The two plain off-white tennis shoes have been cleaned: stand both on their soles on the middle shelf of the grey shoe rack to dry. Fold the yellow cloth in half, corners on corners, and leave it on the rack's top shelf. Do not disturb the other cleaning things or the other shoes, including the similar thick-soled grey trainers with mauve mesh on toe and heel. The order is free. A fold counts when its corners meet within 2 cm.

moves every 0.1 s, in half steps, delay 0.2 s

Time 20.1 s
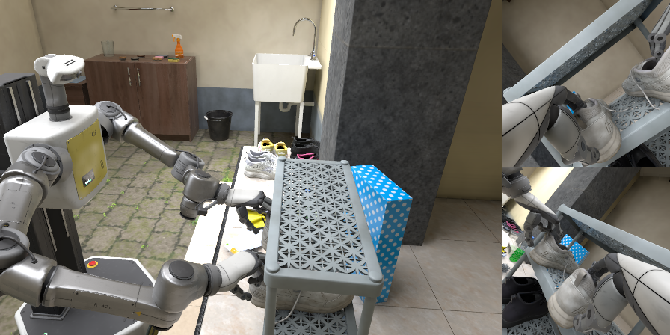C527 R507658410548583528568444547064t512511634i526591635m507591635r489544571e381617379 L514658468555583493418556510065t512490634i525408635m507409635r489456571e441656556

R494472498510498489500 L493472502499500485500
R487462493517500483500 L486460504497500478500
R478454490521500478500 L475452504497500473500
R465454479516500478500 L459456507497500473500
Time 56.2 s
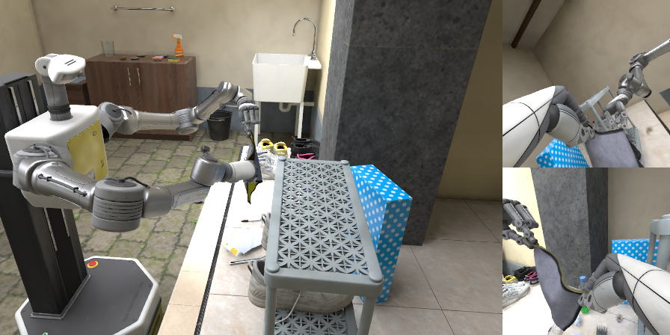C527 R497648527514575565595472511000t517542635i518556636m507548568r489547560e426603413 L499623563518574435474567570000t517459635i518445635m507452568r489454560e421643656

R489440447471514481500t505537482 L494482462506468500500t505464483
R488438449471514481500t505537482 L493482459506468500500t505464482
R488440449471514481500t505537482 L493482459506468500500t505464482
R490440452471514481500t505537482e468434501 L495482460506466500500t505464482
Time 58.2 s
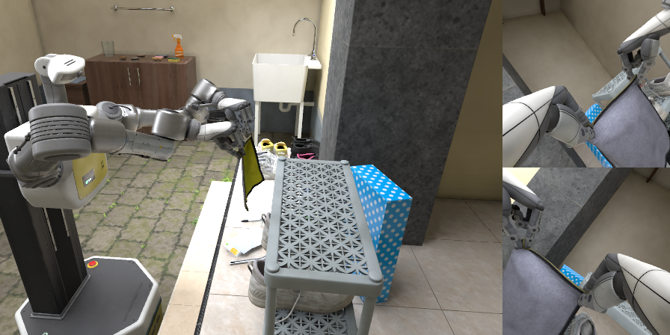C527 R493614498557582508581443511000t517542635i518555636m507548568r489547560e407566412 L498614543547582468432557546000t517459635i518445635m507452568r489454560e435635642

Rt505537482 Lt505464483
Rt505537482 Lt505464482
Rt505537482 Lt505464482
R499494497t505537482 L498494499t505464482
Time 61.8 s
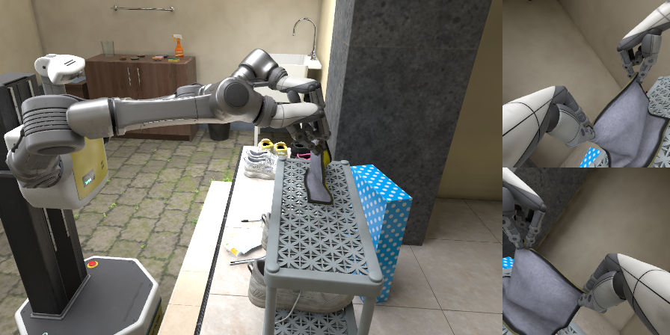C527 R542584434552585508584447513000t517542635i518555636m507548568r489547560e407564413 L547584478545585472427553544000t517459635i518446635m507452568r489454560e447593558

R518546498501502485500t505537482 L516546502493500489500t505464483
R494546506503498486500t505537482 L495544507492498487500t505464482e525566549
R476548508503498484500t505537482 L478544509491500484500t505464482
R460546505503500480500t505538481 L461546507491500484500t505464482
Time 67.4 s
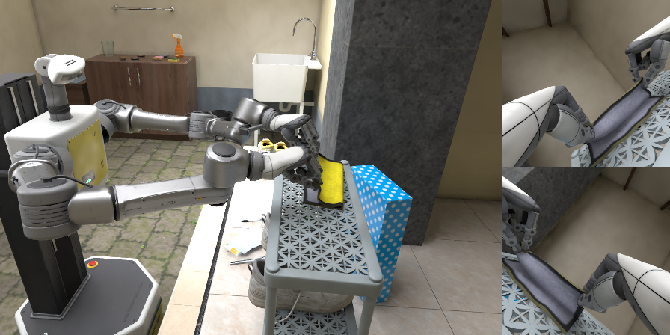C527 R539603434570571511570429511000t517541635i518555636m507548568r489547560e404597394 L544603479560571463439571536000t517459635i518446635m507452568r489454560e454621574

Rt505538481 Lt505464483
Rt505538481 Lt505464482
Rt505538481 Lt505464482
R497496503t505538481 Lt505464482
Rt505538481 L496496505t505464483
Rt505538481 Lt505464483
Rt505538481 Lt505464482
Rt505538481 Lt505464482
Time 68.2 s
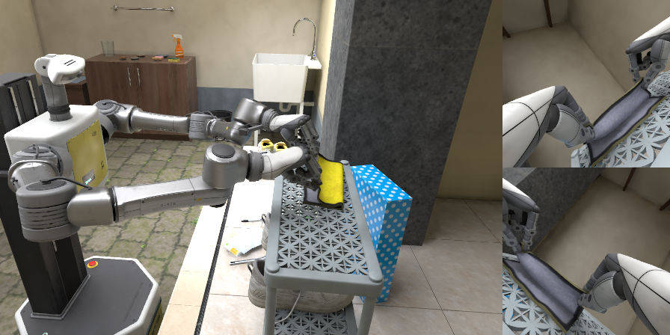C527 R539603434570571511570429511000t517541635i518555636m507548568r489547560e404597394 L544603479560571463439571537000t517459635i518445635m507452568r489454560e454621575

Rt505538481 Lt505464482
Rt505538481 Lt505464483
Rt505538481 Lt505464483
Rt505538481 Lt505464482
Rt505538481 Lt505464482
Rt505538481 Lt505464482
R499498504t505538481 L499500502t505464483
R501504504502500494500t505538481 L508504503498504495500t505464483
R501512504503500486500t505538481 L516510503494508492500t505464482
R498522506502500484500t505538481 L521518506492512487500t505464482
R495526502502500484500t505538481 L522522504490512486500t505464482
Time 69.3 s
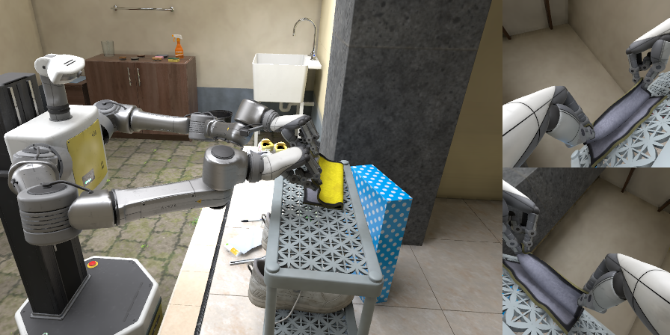C527 R540604434573567512566426510000t517541635i518555636m507548568r489547560e405603393 L546604479561568460443573537000t517459635i518446635m507452568r489454560e454623575

R490522503t505538481 L510522508491508488500t505464483
R486516504501500496500t505538481 L494520506t505464483
R485508505t505538481 L487514506t505464482
R490506505t505538481 L488508504t505464482
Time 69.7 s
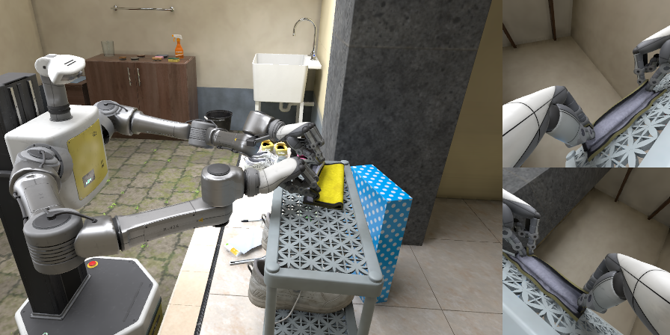C527 R538609435578562512561421510000t517541635i518555636m507548568r489547560e404615391 L549609479564562453451579537000t517459635i518445635m507452568r489454560e453631576

Rt505538481 Lt505464482
R497500501t505538481 Lt505464482
Rt505538481 Lt505464483
Rt505538481 Lt505464483
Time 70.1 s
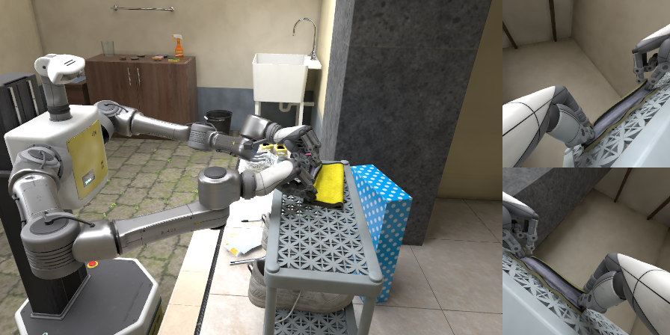C527 R537611435578562512561421510000t517541635i518555636m507548568r489547560e404616391 L548610479564561453451579536000t517459635i518446635m507452568r489454560e453633576

Rt505538481 Lt505464482
Rt505538481 Lt505464482
Rt505538481 Lt505464482
Rt505538481 Lt505464483
R499488502499500502500t505538481 L499488504501500503500t505464483
R504472501498500506500t505538481 L503472503504500506500t505464482
R510450501499500510500t505538481 L508452501506500508500t505464482
R517432500499500515500t505538481e514394526 L514434496509500512500t505464482
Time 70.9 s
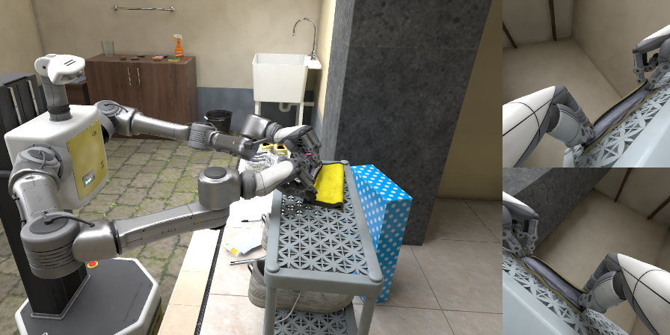C527 R538609435577563512562422510000t517541635i518555636m507548568r489547560e404612391 L548609479563563454449578537000t517459635i518445635m507452568r489454560e453629576

R522426497497502514500t505537481e516384538 L520426497509500512500t505464483
R528426493496502511500t505538481e522400546 L527426497507500509500t505464483e488394451
R537444492t505538481e529430549 L536446494504500506500t505464482e480412431
R543470492499500504500t505538481e538458548 L545472493503500503500t505464482
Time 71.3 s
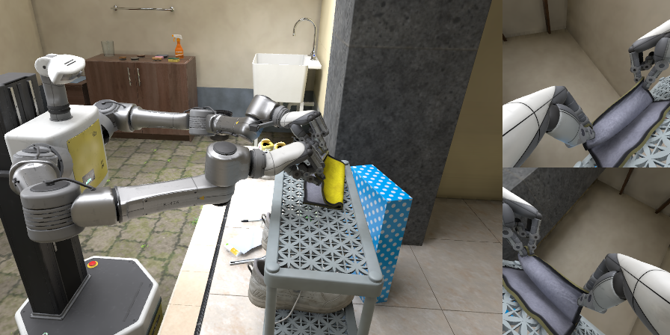C527 R542596434571570511569428511000t517541635i518555636m507548568r489547560e407590398 L552596478557570457444572542000t517459635i518445635m507452568r489454560e453608570

R543498494t505538481e538486541 L541500493t505464482
R529524497500502500500t505538481e531524520 L522522497499498497500t505464483
R506540502501502498500t505538481 L503540503t505464483
R485544507499500496500t505538481 L482546508498498495500t505464482
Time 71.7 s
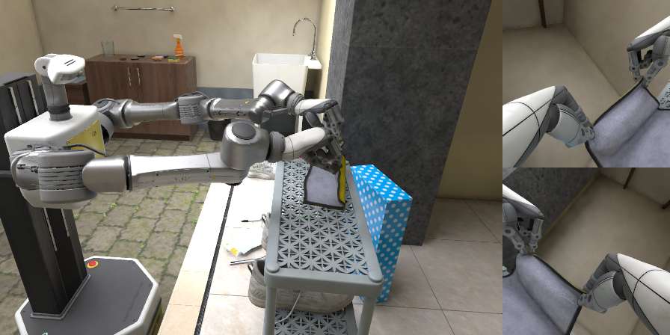C527 R551592432569572511571430511000t517541635i518555636m507548568r489547560e413586404 L561592476555572458442569543000t517459635i518446635m507452568r489454560e447598553

R469538508500500494500t505538481 L464540511496500494500t505464482
R466528507500500494500t505538481 L462530512496500494500t505464482
R473518505502500494500t505538481 L469520508t505464483
R484508503t505538481 L482512504498502499500t505464483
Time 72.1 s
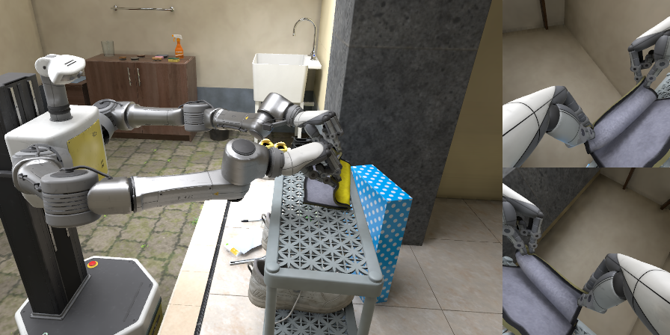C527 R548601433571570511569428511000t517541635i518555636m507548568r489547560e410599398 L558601477558569458444572541000t517459635i518446635m507452568r489454560e452612567

Rt505538481 L493506502498502499500t505464482
Rt505538481 Lt505464482
Rt505538481 L497498503t505464482
R497498501t505538481 Lt505464483
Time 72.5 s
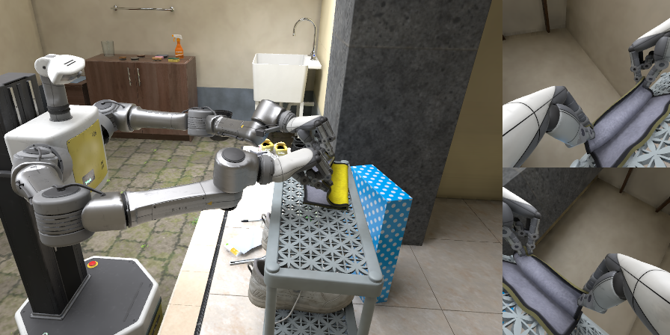C527 R546603433572568511567427510000t517541635i518555636m507548568r489547560e409601396 L556604477559568457445573541000t517459635i518446635m507452568r489454560e453615570

Rt505538481 Lt505464483
Rt505538481 Lt505464482
Rt505538481 Lt505464482
Rt505538481 Lt505464482
Rt505538481 Lt505464483
R497498503t505538481 Lt505464483
R492502506499500497500t505538481 L490504505499500497500t505464482
R483508507500500494500t505538481 L483510507496500494500t505464482
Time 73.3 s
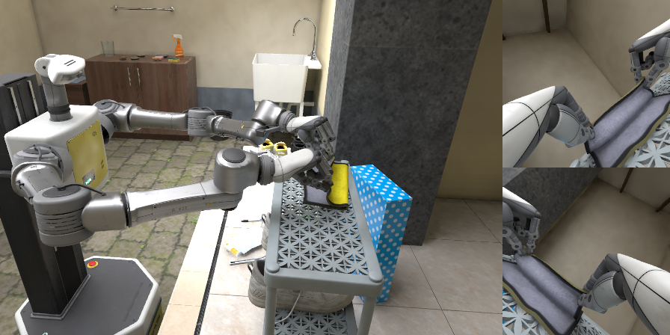C527 R546603433572568511567427510000t517541635i518555636m507548568r489547560e409602396 L556603477559568456445573541000t517459635i518445635m507452568r489454560e453615570

R475514506501500490500t505538481 L476516506493500491500t505464482e502546518
R468520506502500488500t505538481 L472520507493500491500t505464483e500554519
R470520506501500490500t505538481 L472520507494500492500t505464483
R476518506t505538481 L476518506t505464482
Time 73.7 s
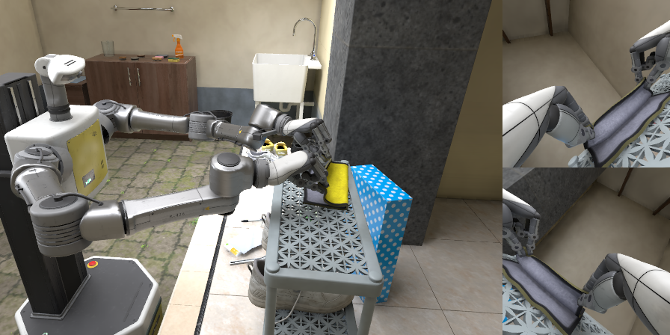C527 R542606434576564511564423510000t517541635i518555636m507548568r489547560e407611393 L552606478562564454449577538000t517459635i518446635m507452568r489454560e453625574

R483512505t505538481 L483514507t505464482
R488508504t505538481 L489510507t505464482
R492504504t505538481 L493504502t505464483
R495500502t505538481 L496500501t505464483
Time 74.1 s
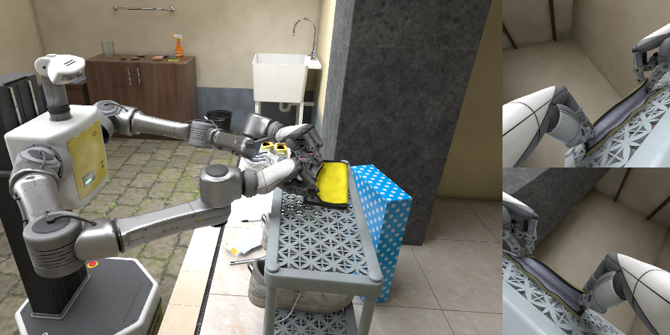C527 R538610435578562512561421509000t517541635i518555636m507548568r489547560e404616391 L548610479564561453451579537000t517459635i518446635m507452568r489454560e453631577

Rt505538481 Lt505464482
Rt505538481 Lt505464482
Rt505538482 Lt505464482
Rt505538482 Lt505464483
Rt505538482 Lt505464483
Rt505538481 Lt505464482
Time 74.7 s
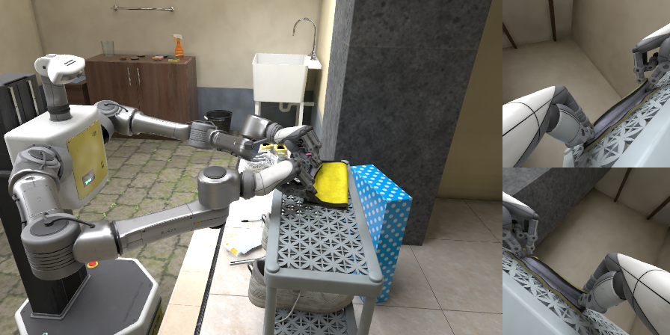C527 R537610435578562512561421509000t517542635i518555636m507548568r489547560e404617391 L548610479564562453451579537000t517459635i518446635m507452568r489454560e453631577

Rt505537481 Lt505464482
Rt505537481 Lt505464482
Rt505538482 Lt505464483
Rt505538482 Lt505464483
Rt505538482 Lt505464482
Rt505537482 Lt505464482
Rt505537482 Lt505464482
Rt505537481 Lt505464483
Rt505537482 Lt505464483
Rt505537482 Lt505464482
Rt505538482 Lt505464482
Rt505537482 Lt505464482
Rt505537482 Lt505464483
Rt505537482 Lt505464483
Rt505537482 Lt505464482
Rt505537482 Lt505464482
Rt505537482 Lt505464482
Rt505537482 Lt505464483
Rt505537482 Lt505464483
Rt505537482 Lt505464482
Rt505537482 Lt505464482
Rt505537482 Lt505464482
Rt505537482 Lt505464483
Rt505537482 Lt505464483
Rt505537482 Lt505464482
Rt505538482 Lt505464482
Rt505537482 Lt505464482
Rt505537482 Lt505464483
Rt505538481 Lt505464483
Rt505537481 Lt505464482
Rt505537482 Lt505464482
Rt505537482 Lt505464482
Rt505537482 Lt505464483
Rt505538482 Lt505464483
Rt505537482 Lt505464482
Rt505538481 Lt505464482
Rt505537482 Lt505464482
Rt505538482 Lt505464483
Rt505538482 Lt505464483
Rt505537482 Lt505464482
Rt504535483i506467482 L497496503t504466484i506531483
R497494503t502520491i503482491m500499504r500498503 L496494505t502480491i503516492m500501504r500501504
R495492502t499499498i499507500m500500506r500499505 L494494504t499501498i499494499m500500507r500503507
R493492502t498488499i498517500m500498509r500497508 L494494504t498511499i498483500m500501511r500501506
Rt498486500i497518500m500499508r500499506 L494494504t498513500i498481500r500501506
Rr500499505 Lm500501504r500501505
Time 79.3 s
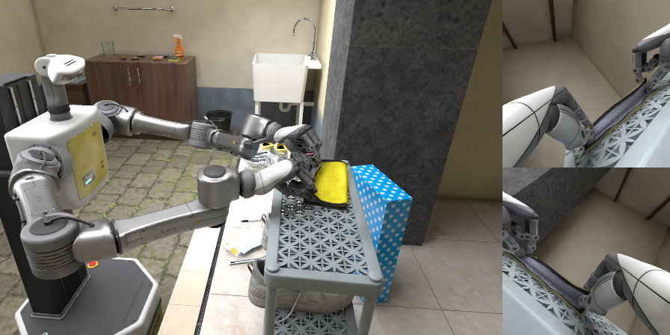C527 R537610435578562512561421509000t517539634i518562635m507547575r489545566e403616390 L547610479564561453451579537000t517462633i517439635m507453576r489456566e453631578

R493494502t499496500i499503500 L494496504t499503500i499496500m500500501
R483492500i500499500 L485494512
R471490498 L476490519t500502501
R463488497 L470488523
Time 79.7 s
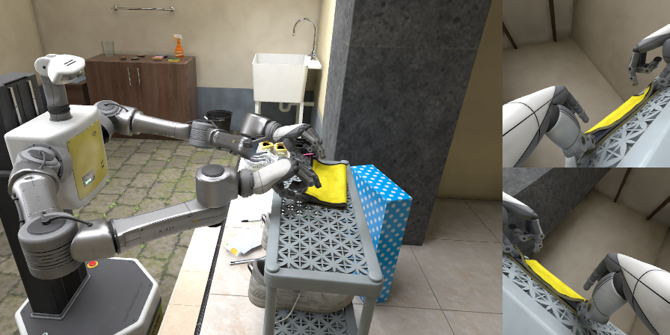C527 R535609434578562512561421509015t515529634i516573636m507547580r489544571e402615389 L546609480564562453451579537015t515471634i516426635m507453580r489457571e453631579

R455482495 L463482527t500500501i500501500
R441472492 L451470536t500499500
R429460492t500501500e445460476 L442462545
R422454491e437454475 L436454549e501478564
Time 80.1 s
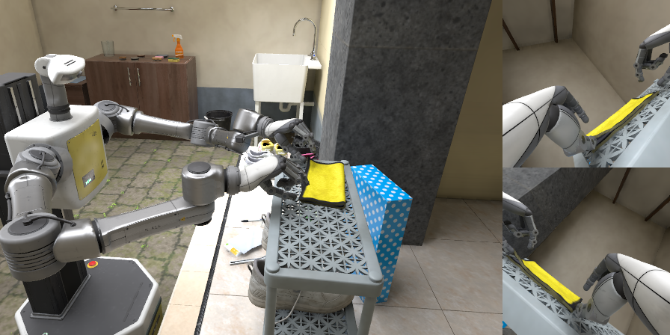C527 R526606433578562512561421509015t515528634i516573636m507547580r489544571e394612385 L538605486564561453451579536016t515472635i516427635m507453580r489457571e453632588

R423452490e433456478 L436452549
R426454488e434456483 L439454546
R434462489 L447460541
R452470491 L461468531
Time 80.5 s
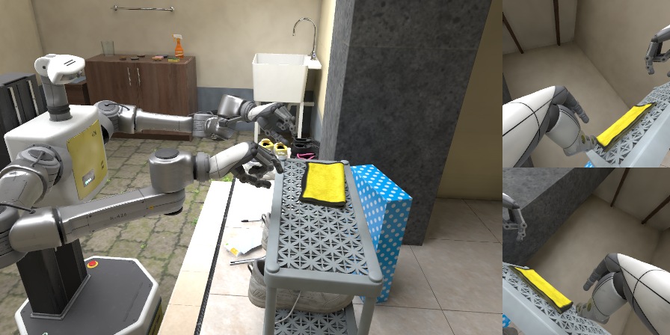C527 R509596430578561512561421509014t515529634i516573636m507547580r489544571e379602380 L525596496564561453451579536015t515471635i516427635m507453580r489457571e453628602

R472482496 L476480519
R487492500 L490492509
hold
hold
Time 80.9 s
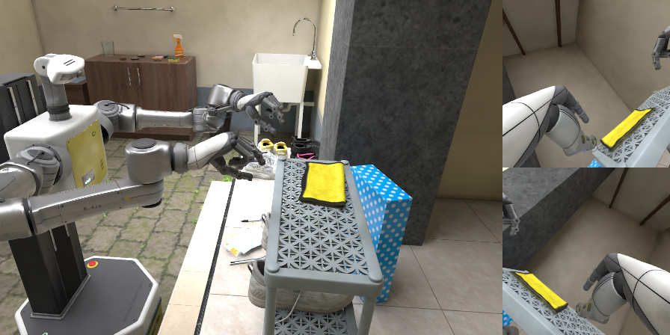C527 R502592429578562512561421509014t515529634i516573636m507547580r489544571e371598379 L519592501564561453451579537015t515471635i516427635m507453580r489457571e452626607

hold
hold
hold
hold
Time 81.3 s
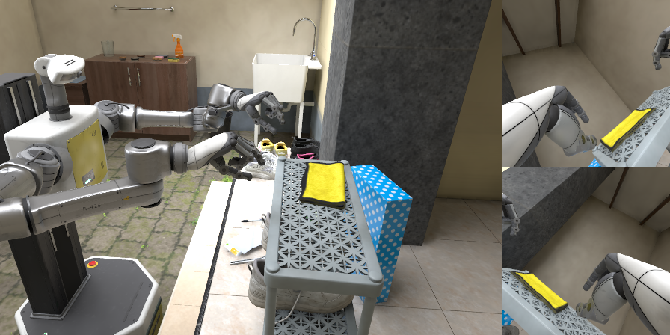C527 R502592429578562512561421509014t515529634i516573636m507547580r489544571e371598379 L519592501564561453451579537015t515471635i516427635m507453580r489457571e452626607

hold
hold
hold
hold
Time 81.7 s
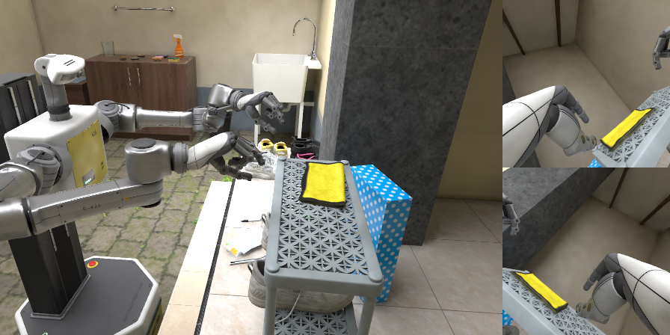C527 R502592429578562512561421509014t515529634i516573636m507547580r489544571e371598379 L519592501564561453451579537015t515471635i516427635m507453580r489457571e452626607

done
